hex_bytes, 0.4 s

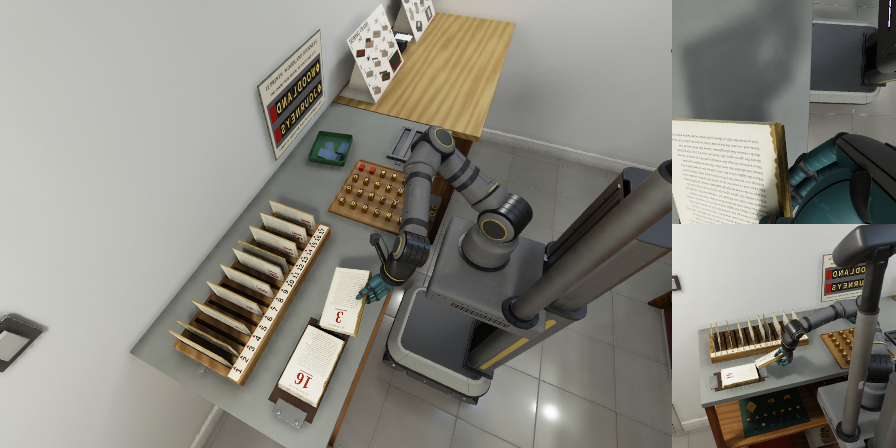R 39 757 325, -79 55 -27, 52 84 18, 10, tips 12 29 104, 17 52 104, 4 51 105. Base. Camera 887, -3 81 59, 100 4 0

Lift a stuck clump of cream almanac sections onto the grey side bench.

7FB8007FE800800800FFF8008008008008008008008008007ED715803
